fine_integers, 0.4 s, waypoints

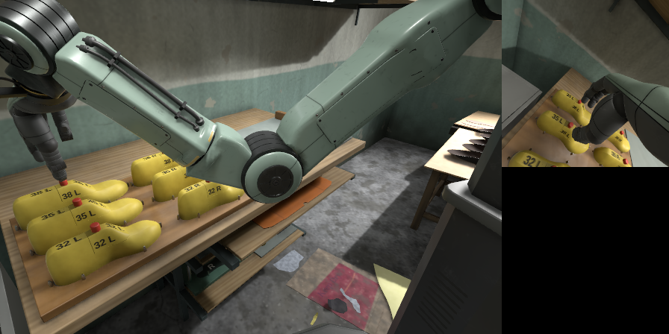R 265 656 211, 11 3 -99, 88 45 12, 60, tips 19 16 149, 31 96 150, 8 96 150, -13 48 80. Base. Camera -256 448 444, 83 -28 -48, -31 -95 2
26469,65563,21089,15974,26092,1370,6035,1941,1630,14898,3062,9567,15006,828,9582,14974,-1335,4831,7970,0,0,0

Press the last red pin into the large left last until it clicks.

25819,65341,21161,16000,26102,1331,6023,1948,1644,14900,3056,9469,15024,825,9590,14970,-1338,4800,7917,4,-6,14
